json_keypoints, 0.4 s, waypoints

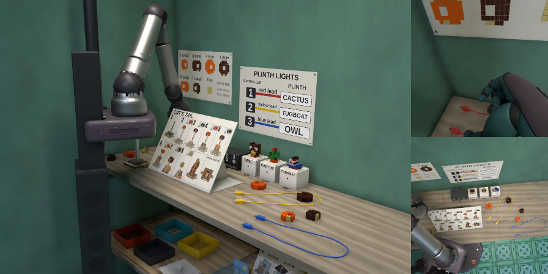R 346 455 202, -24 59 -77, 92 38 0, 34, tips 15 12 124, 16 80 125, 6 44 74, -10 40 66, -22 39 60. Base. Camera -136 -1596 602, 29 93 -24, 95 -30 0
{"arm": {"points": [375.3, 383.8, 294.5, 320.9, 444.7, 202.5, 371.0, 465.4, 202.5], "thumb": [15.2, 12.5, 124.4], "index": [15.6, 79.7, 125.3], "middle": [5.9, 43.6, 74.2], "ring": [-10.2, 40.1, 66.5], "little": [-21.6, 39.0, 59.7]}, "base": [0.0, 0.0, 0.000]}

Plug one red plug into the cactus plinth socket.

{"arm": {"points": [405.6, 443.3, 232.1, 366.2, 500.2, 132.4, 399.9, 512.4, 132.6], "thumb": [15.2, 24.8, 124.4], "index": [15.1, 68.0, 125.3], "middle": [5.8, 43.3, 74.9], "ring": [-10.2, 40.2, 66.2], "little": [-20.8, 39.5, 59.3]}, "base": [0.3, 0.7, 0.000]}
